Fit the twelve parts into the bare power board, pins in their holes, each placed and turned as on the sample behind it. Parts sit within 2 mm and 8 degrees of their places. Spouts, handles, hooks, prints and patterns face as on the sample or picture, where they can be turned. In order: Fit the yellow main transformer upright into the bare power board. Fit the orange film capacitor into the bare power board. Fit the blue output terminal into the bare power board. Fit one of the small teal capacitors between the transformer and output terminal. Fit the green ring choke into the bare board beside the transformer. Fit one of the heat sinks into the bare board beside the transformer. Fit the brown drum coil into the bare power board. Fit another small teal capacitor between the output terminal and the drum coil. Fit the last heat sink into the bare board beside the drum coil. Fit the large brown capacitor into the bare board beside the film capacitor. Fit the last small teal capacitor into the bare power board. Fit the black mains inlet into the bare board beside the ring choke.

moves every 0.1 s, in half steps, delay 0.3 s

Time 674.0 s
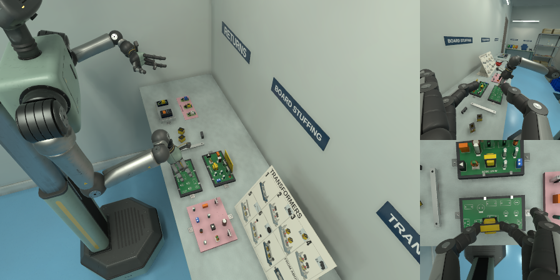C547 R463750443527596511535501406028t500476645i523578645m500522646r477578645e384711390 L421678539563509423422500437039t500529645i523401632m500472646r477401632e308675558

R497498500
hold
hold
hold
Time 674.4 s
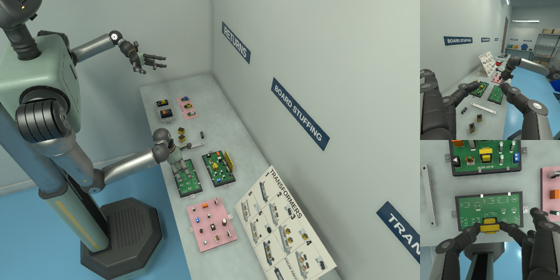C547 R463750442526596509534499406028t500476645i523578645m500522646r477578645e383711391 L421678539563509423422500437039t500529645i523401632m500472646r477401632e308675558

R500500497 L498498493
R501500496
hold
hold
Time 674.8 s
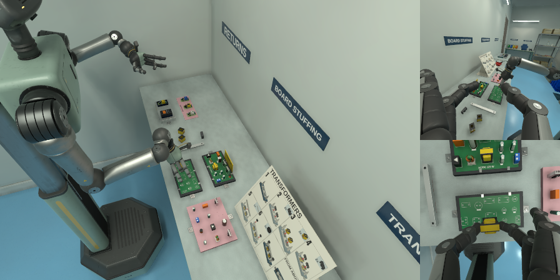C547 R462750442526596509534499406028t500476645i523578645m500522646r477578645e383711391 L421678539563509423422500437039t500529645i523401632m500472646r477401632e308675558

L497498497
R499500499
R499508499e512502467
R500522497e523500444
R500538494500502500500e535498426
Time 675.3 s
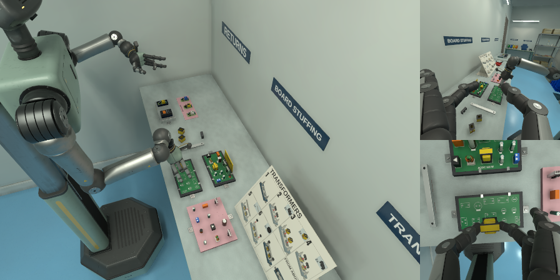C547 R463750442526596509534499406028t500476645i523578645m500522646r477578645e384711391 L421678539563509423422500437039t500529645i523401632m500472646r477401632e308675558

R498550496e543494417
R498552496e541490425
R498544496501500499500e530490445
R499528499e516494468
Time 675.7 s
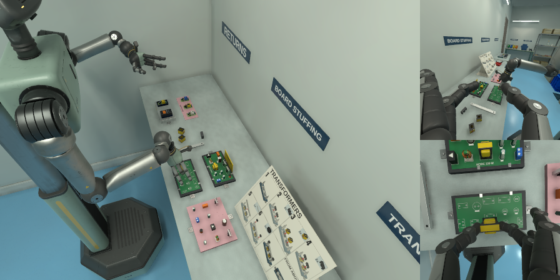C547 R463758442526596508533499406028t500476645i523578645m500522646r477578645e390710376 L421678538563509423422500437039t500529645i523401632m500472646r477401632e308675558

R499512499e504498487
R499504499
hold
hold
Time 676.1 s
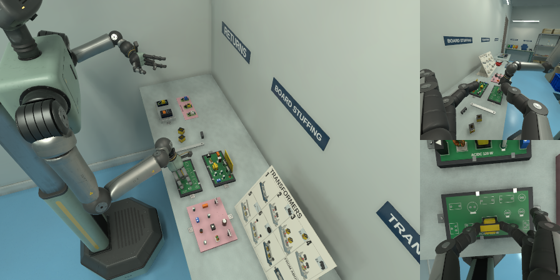C547 R463765442526596508533499406028t500476645i523578645m500522646r477578645e394708368 L421678539563509423422500437039t500529645i523401632m500472646r477401632e308675558

hold
R497500497
R496504496
R494508497
R499506499e500500497
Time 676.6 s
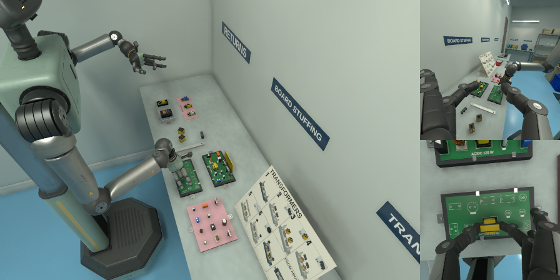C547 R462766442526596509533499406028t500476645i523578645m500522646r477578645e394708368 L421678539563509423422500437039t500529645i523401632m500472646r477401632e308675558

R500504500e496500499
R499502499e496500499
R499502499e497500497
R499504499e496502499
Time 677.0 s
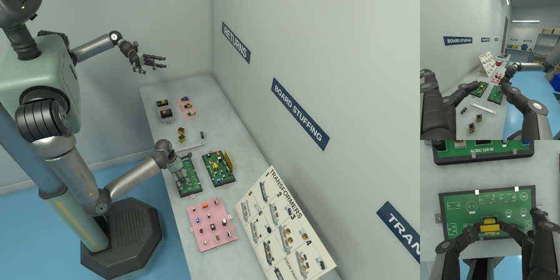C547 R462767442526596508533499406028t500476645i523578645m500522646r477578645e394708367 L421678539563509423422500437039t500529645i523401632m500472646r477401632e308675558

R497504497e497502500
R497502497e497502500
R500502497e497500500
R499504499e497500500
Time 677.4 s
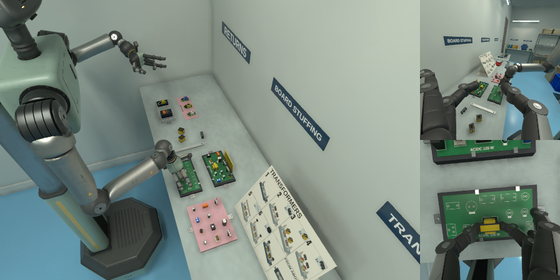C547 R462768442526596509533499406028t500476645i523578645m500522646r477578645e394708366 L421678539563509423422500437039t500529645i523401632m500472646r477401632e308675558

R499504499e497500500
R497504497499500499500e499500499
R498506496e503500497
R500498497500500500500e501500501
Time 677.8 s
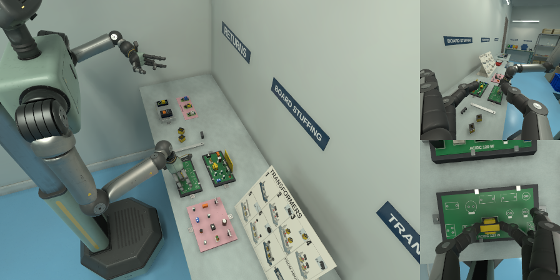C547 R462769442526596509533499406028t500476645i523578645m500522646r477578645e393708367 L421678539563509423422500437039t500529645i523401632m500472646r477401632e308675558

R500498497e500500503
Re501500501
hold
hold
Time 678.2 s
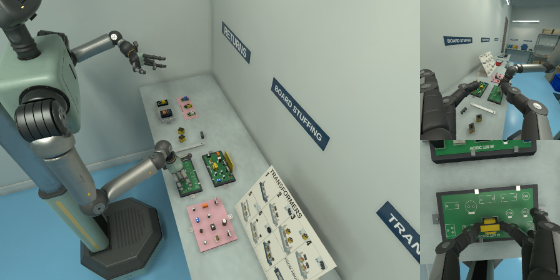C547 R462769442526596508533499406028t500476644i523578645m500522646r477578645e392708366 L421678539563509423422500437039t500529645i523401632m500472646r477401632e308675558

hold
R497500497t500506498m500491497
Rt500502500m500497500
Rt500499500m500501500
hold
Rt500499500
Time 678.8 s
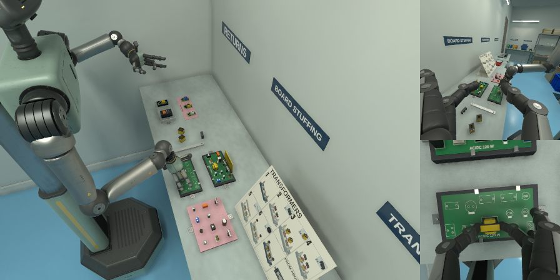C547 R462769442527596508533499406030t500475645i523578645m500524647r477578645e392708366 L421678539563509423422500437039t500529645i523401632m500472646r477401632e308675558

Rt500499500m500501500
Rt500496500m500503500
R500498497t500496500m500504500
Ri500504498m500503500r500504498
Ri500514492r500514492
Ri500515491r500515491
Ri500515491r500515491
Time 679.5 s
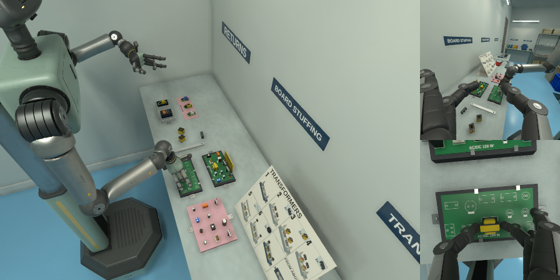C547 R462769442527596508533499406038t500472645i523579645m500527647r477579645e392708366 L421678539563509423422500437039t500529645i523401632m500472646r477401632e308675558

Ri500512491r500512491
Ri500509493r500509493
hold
R499498499i500503497r500503497
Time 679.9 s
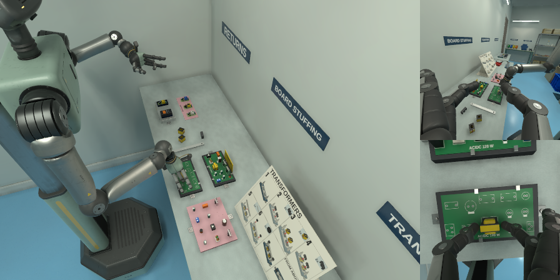C547 R462769442527596508533499406039t500471645i523596634m500528647r477596634e392708366 L421678539563509423422500437039t500529645i523401632m500472646r477401632e308675558

R499490499
R500478497
R501460496
R507448487
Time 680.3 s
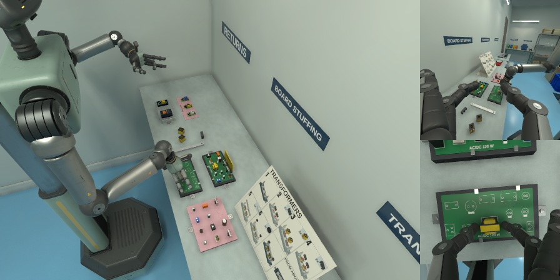C547 R462768442527596508533499406039t500471645i523602630m500528647r477602630e392708367 L421678539563509423422500437039t500529645i523401632m500472646r477401632e308675558

R518456467500500497500
R533472445501500496500
R549486428503500494500
R556496418504500493500e497498489
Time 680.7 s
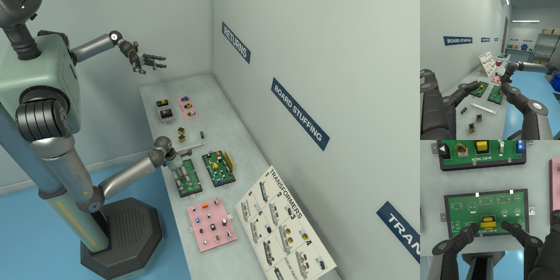C547 R464759439527596509533499406039t500471645i523602629m500528647r477602629e386710371 L421678539563509423422500437039t500529645i523401632m500472646r477401632e308675558

R559498415503500491500e505496486
R559498412503500491500e507498487
R557500414503500491500e511498488
R557500416503500491500e518496484
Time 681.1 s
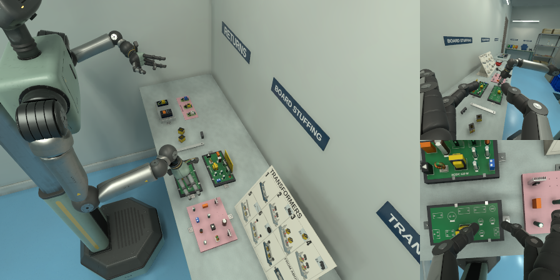C547 R476758422532594511533500406039t500471645i523602629m500528647r477602629e384710370 L421678538563509423422500437039t500529645i523401632m500472646r477401632e308675558

R549504428503500494500e522494480
R539506441503500494500e521492475
R523506464e512496478
R508504483
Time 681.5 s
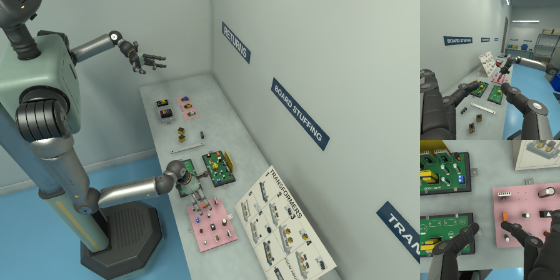C547 R488758405537592513534500406039t500471645i523602629m500528647r477602629e387709368 L421678539563509423422500437039t500529645i523401632m500472646r477401632e308675558

R500502494
hold
hold
hold
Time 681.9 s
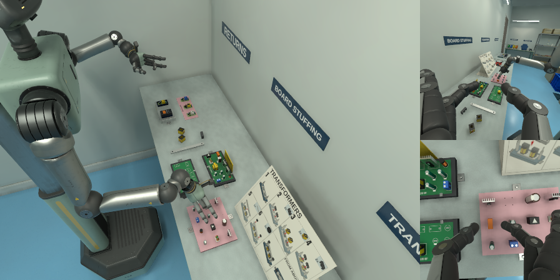C547 R492760400538591514534500406039t500471645i523602629m500528647r477602629e389709365 L421678538563509423422500437039t500529645i523401632m500472646r477401632e308675558

hold
R499500499
R499506499
R499514499
R497524497
R498530496
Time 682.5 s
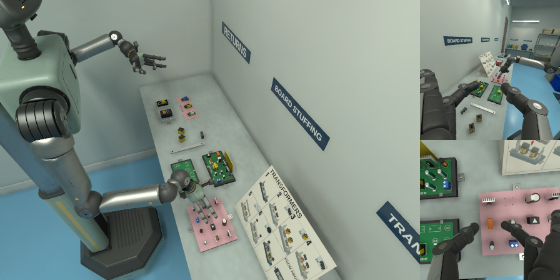C547 R492760401538591514534500406039t500471645i523602629m500528647r477602629e389708365 L421678538563509423422500437039t500529645i523401632m500472646r477401632e308675558

R499526499
R499514499
R499506499
hold
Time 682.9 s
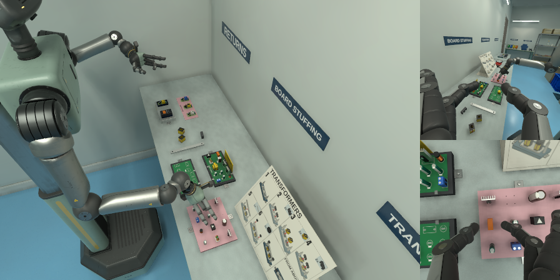C547 R492765401538592514534500406039t500471645i523602629m500528647r477602629e388708362 L421678539563509423422500437039t500529645i523401632m500472646r477401632e308675558

hold
hold
R500502497t500503500m500496500
R500508497t500505500m500495500
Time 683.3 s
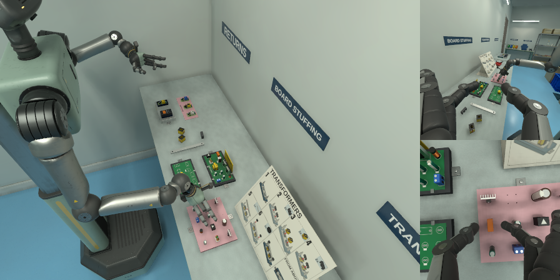C547 R492767401538592514534500406039t500471645i523602629m500528647r477602629e388708361 L421678539563509423422500437039t500529645i523401632m500472646r477401632e308675558

R499514499m500495500
R499518499t500505500m500495500
R499516499t500505500m500495500
R499510499t500505500m500496500
Rt500502500i500500501m500496499r500500501
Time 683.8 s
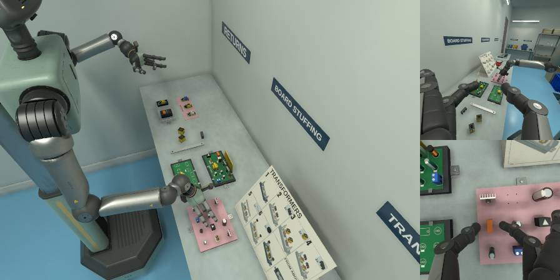C547 R492769401538592514534500406030t500475645i523602629m500523647r477602629e389707360 L421678538563509423422500437039t500529645i523401632m500472646r477401632e308675558

Rt500505498i500497503m500491497r500497503
Rt500501500i500501500m500499500r500501500
Rt500503499i500499501m500496499r500499501
Rt500499501i500501499m500502501r500501499
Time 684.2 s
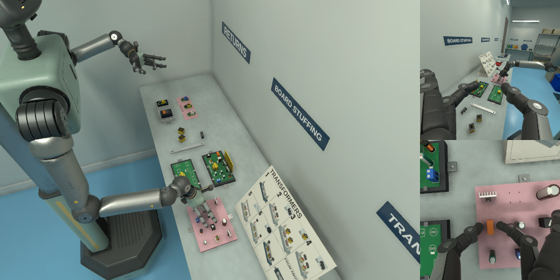C547 R492771401538592514534500406021t500479645i523603629m500518646r477603629e389707360 L421678538563509423422500437039t500529645i523401632m500472646r477401632e308675558

Rt500503501m500498501
Rm500498501
Rt500504501m500496501
Rt500505500m500495500
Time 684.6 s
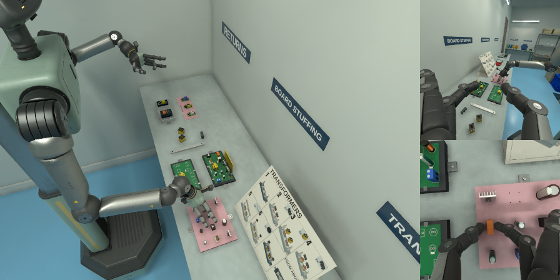C547 R492771401538592514534500406016t500481644i523600631m500515646r477600631e389707359 L421678538563509423422500437039t500529645i523401632m500472646r477401632e308675558

Rt500505500m500495500
Rt500501499m500498499
Rt500504498i500501499m500493497r500501499
Rt500507497i500499501m500488495r500499501
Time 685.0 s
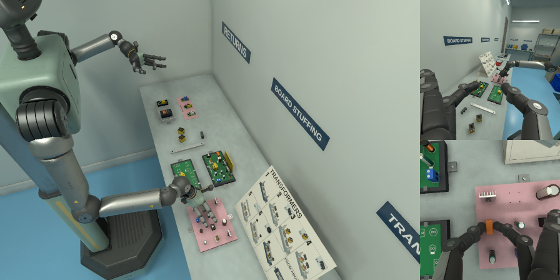C547 R492771401538592514534500406010t500484645i523600631m500512647r477600631e389707359 L421678538563509423422500437039t500529645i523401632m500472646r477401632e308675558

Rt500509497i500495504m500486494r500495504
Rt500508497i500493505m500487494r500493505
Rt500508497i500493505m500487494r500493505
Ri500493505r500493505
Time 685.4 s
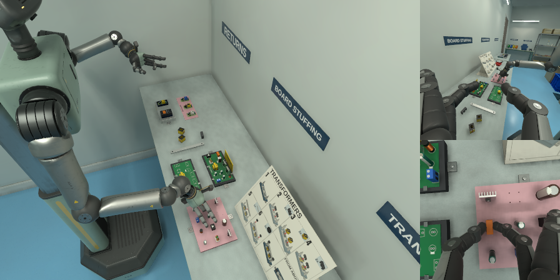C547 R492771401538592514534500406008t500485645i523599632m500511647r477599632e389707359 L421678538563509423422500437039t500529645i523401632m500472646r477401632e308675558

Ri500493504r500493504
Ri500493504r500493504
hold
R499492499i500494503r500494503
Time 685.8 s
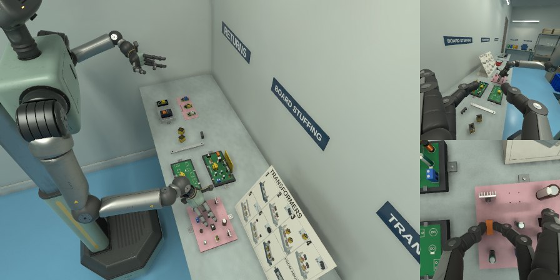C547 R492771401538592514534500406007t500486645i523591639m500511646r477591639e389707359 L421678538563509423422500437039t500529645i523401632m500472646r477401632e308675558

R497480500
R493460510501492499500i500494503r500494503e500502508
R488446524500480500500
R481450543500468500500
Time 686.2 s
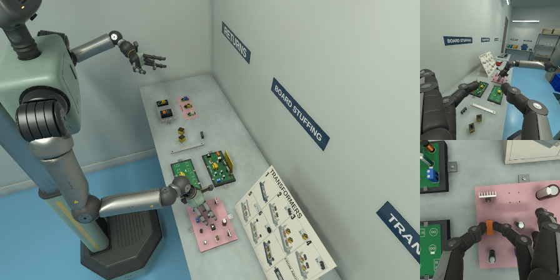C547 R492770401538591514534500406007t500486645i523583643m500511646r477583643e388707360 L421678538563509423422500437039t500529645i523401632m500472646r477401632e308675558

R476462557500456500500
R472480564500450500500
R473494569500450500500
R472500570499448501500
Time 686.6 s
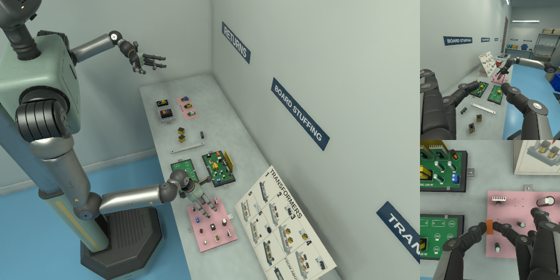C547 R489761406537591519546500411007t500486645i523579645m500511646r477579645e389708364 L421678538563509423422500437039t500529645i523401632m500472646r477401632e308675558

R473500566500450500500
R472500567501448501500
R472498570501448501500e554488504
R474496571500448500500e565480490
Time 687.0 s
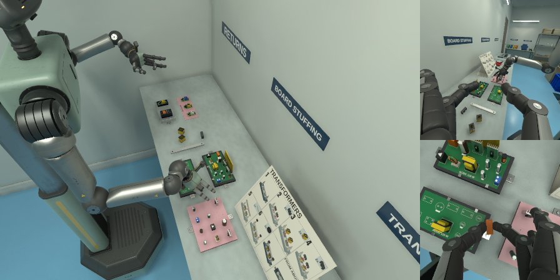C547 R483759423526591531579498439007t500486645i523579645m500511646r477579645e396708371 L421678539563509423422500437039t500529645i523401632m500472646r477401632e308675558

R473500569500448500500e569476485
R473500569500448500500e572472494
R472500567500448500500e572470505
R473506569503450500500e568468515
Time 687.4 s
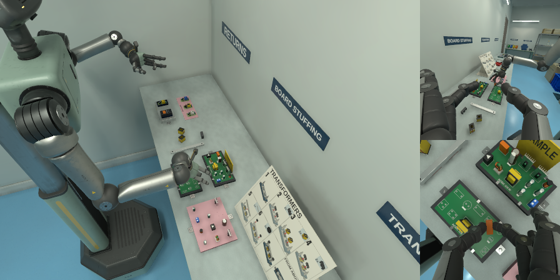C547 R476759439512591538596498474007t500486645i523579645m500511646r477579645e408705370 L421678539563509423422500437039t500529645i523401632m500472646r477401632e308675558

R473516569503450500500e567468525
R477528559503458500500e560470527
R483534544500468500500e542478529
R489528523500480500500
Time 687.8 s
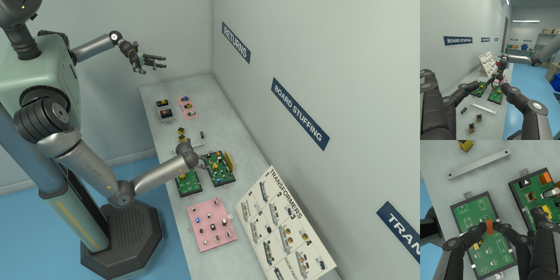C547 R470760455497591540599498513007t500486645i523579645m500511646r477579645e423698373 L421678539563509423422500437039t500529645i523401632m500472646r477401632e308675558

R493516510
R497506500501498499500
hold
hold
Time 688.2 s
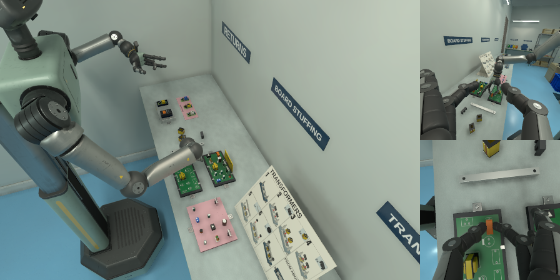C547 R467766463489592538594498533007t500486645i523579645m500511646r477579645e429695377 L421678539563509423422500437039t500529645i523401632m500472646r477401632e308675558

R499498499
hold
R497502497
R498508496497502500500
R498508496
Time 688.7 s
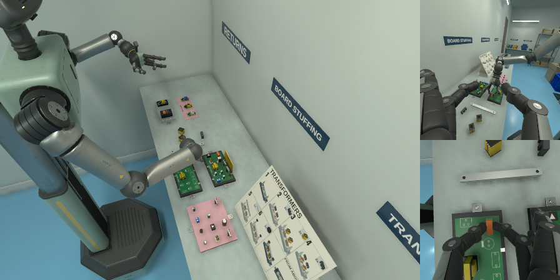C547 R467767463489592539594497534007t500486645i523579645m500511646r477579645e429696377 L421678539563509423422500437039t500529645i523401632m500472646r477401632e308675558

R499504499499500499500
hold
R500504497
R500504497
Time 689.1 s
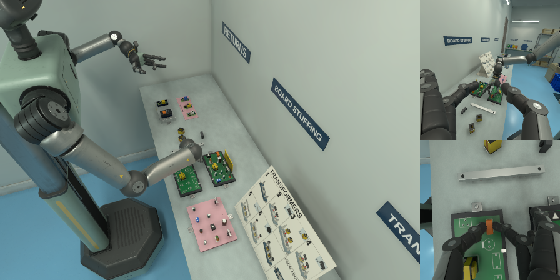C547 R467769463489592537594498533007t500486645i523579645m500511646r477579645e428696378 L421678539563509423422500437039t500529645i523401632m500472646r477401632e308675558

R499504499
hold
R498502496
hold
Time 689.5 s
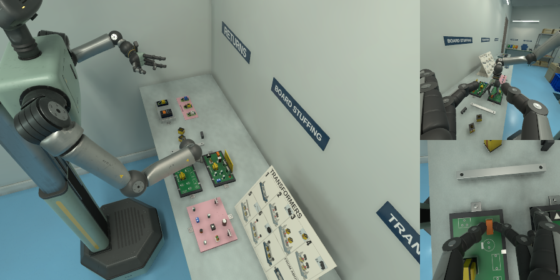C547 R467770463489592537594497533007t500486645i523579645m500511646r477579645e428696378 L421678539563509423422500437039t500529645i523401632m500472646r477401632e308675558

hold
R499500499i500499500m500488495r500499500
Rt500503499m500495498
Rt500499500i500501500m500500501r500501500
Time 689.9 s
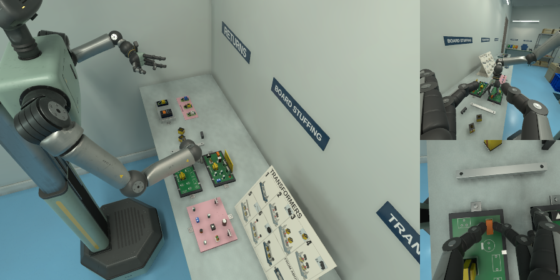C547 R467770463489592537594498533007t500486645i523579645m500511646r477579645e428696378 L421678539563509423422500437039t500529645i523401632m500472646r477401632e308675558

Ri500501500m500501500r500501500
Rt500499500
Rt500499500m500501499
Rt500498500m500502500
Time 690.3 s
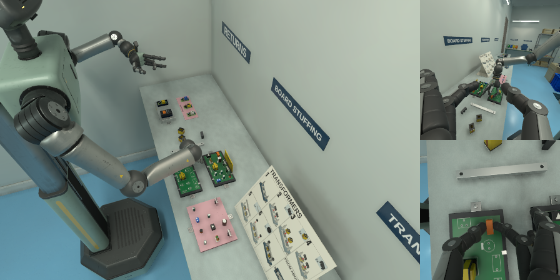C547 R467771463489592537594498533009t500485645i523579645m500512647r477579645e428696378 L421678539563509423422500437039t500529645i523401632m500472646r477401632e308675558

Rt500495500m500504500
Rt500496500i500501499r500501499
Rt500498500i500512493r500512493
Ri500518489r500518489
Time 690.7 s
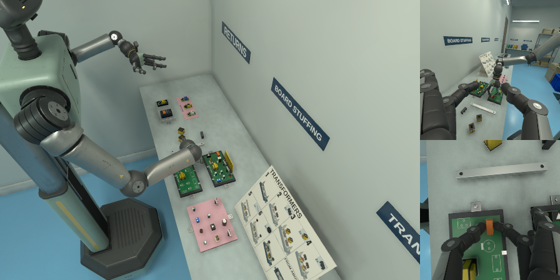C547 R467771463489592537594498533014t500483645i523579645m500514647r477579645e428696378 L421678539563509423422500437039t500529645i523401632m500472646r477401632e308675558

Ri500516490m500501500r500516490
Ri500512492r500512492
Ri500508494r500508494
hold
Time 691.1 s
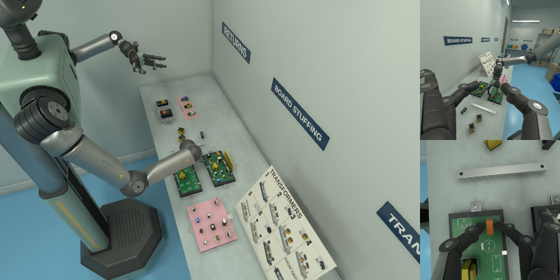C547 R467771463489592537594498533018t500481645i523592638m500517647r477592638e428696378 L421678539563509423422500437039t500529645i523401632m500472646r477401632e308675558

Ri500503498r500503498
R500492497t500499500m500501500
R498484496
R502466483m500501500
R506450464i500502498r500502498e520480467
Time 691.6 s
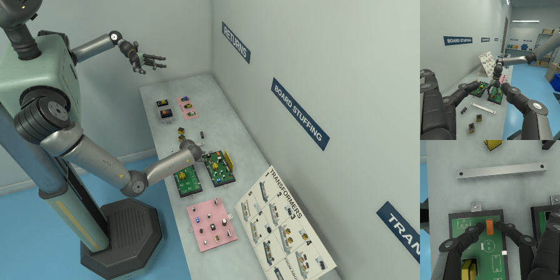C547 R467771463489592537594498533019t500481645i523602630m500517647r477602630e428696378 L421678539563509423422500437039t500529645i523401632m500472646r477401632e308675558

R513450440e534464438
R518464415501500501500e536454416
R520482398e530448407
R521492396e525442410
